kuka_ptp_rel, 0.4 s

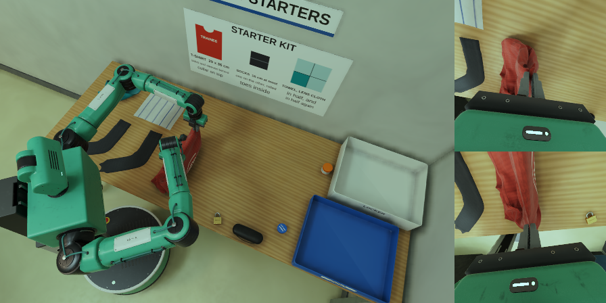R joints 108 9 -99 99 108 -79 37, 480 87 1054, -3 5 -100, 78 -62 -5, 2. L joints 101 44 -96 91 98 -94 97, 634 265 1050, -3 2 -100, 77 -64 -4, 7. Torso joints 633. Base. Camera 508 -555 2303, 17 45 -88, 95 -30 3

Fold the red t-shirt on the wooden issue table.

R: PTP_REL {A1 -3.93, A2 2.99, A3 -2.56, A4 -1.86, A5 -2.64, A6 1.84, A7 -4.83}
R: GRIP(3.0)
L: PTP_REL {A1 -3.02, A2 -5.91, A3 -2.00, A4 -6.77, A5 -1.53, A6 2.85, A7 -1.08}
L: GRIP(5.1)
